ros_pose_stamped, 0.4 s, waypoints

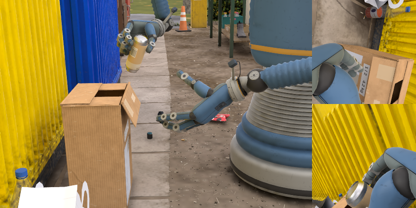R 472 -529 595, 62 63 -47, 78 -54 31, 58, tips 26 30 198, 37 113 200, 7 114 200, -22 115 194. L 594 -220 447, 12 -99 9, -57 0 82, 154, tips 27 17 196, 37 -167 198, 7 -168 200, -22 -169 194. Camera 1616 738 845, -67 -68 -29, -71 70 -3
right_pose: {position: {x: 0.4725, y: -0.5288, z: 0.5952}, orientation: {x: -0.719, y: -0.467, z: -0.502, w: 0.112}}
right_gripper: {position: 0.0577}
right_thumb: {thumb_x: 0.0265, thumb_y: 0.0302, thumb_z: 0.1983}
right_index: {index_x: 0.0367, index_y: 0.1133, index_z: 0.1997}
right_middle: {middle_x: 0.0070, middle_y: 0.1143, middle_z: 0.1996}
right_ring: {ring_x: -0.0219, ring_y: 0.1145, ring_z: 0.1936}
left_pose: {position: {x: 0.5937, y: -0.2199, z: 0.4470}, orientation: {x: 0.656, y: -0.159, z: 0.259, w: 0.691}}
left_gripper: {position: 0.1536}
left_thumb: {thumb_x: 0.0265, thumb_y: 0.0173, thumb_z: 0.1964}
left_index: {index_x: 0.0371, index_y: -0.1671, index_z: 0.1985}
left_middle: {middle_x: 0.0071, middle_y: -0.1677, middle_z: 0.1996}
left_ring: {ring_x: -0.0220, ring_y: -0.1685, ring_z: 0.1937}

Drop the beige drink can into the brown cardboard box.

right_pose: {position: {x: 0.6050, y: -0.4802, z: 0.6311}, orientation: {x: -0.729, y: -0.265, z: -0.612, w: 0.154}}
right_gripper: {position: 0.0427}
right_thumb: {thumb_x: 0.0268, thumb_y: 0.0407, thumb_z: 0.1968}
right_index: {index_x: 0.0366, index_y: 0.1078, index_z: 0.1990}
right_middle: {middle_x: 0.0072, middle_y: 0.1119, middle_z: 0.1987}
right_ring: {ring_x: -0.0218, ring_y: 0.1126, ring_z: 0.1934}
left_pose: {position: {x: 0.6067, y: -0.2610, z: 0.4143}, orientation: {x: 0.576, y: -0.011, z: 0.296, w: 0.762}}
left_thumb: {thumb_x: 0.0264, thumb_y: 0.0173, thumb_z: 0.1964}
left_ring: {ring_x: -0.0221, ring_y: -0.1685, ring_z: 0.1937}
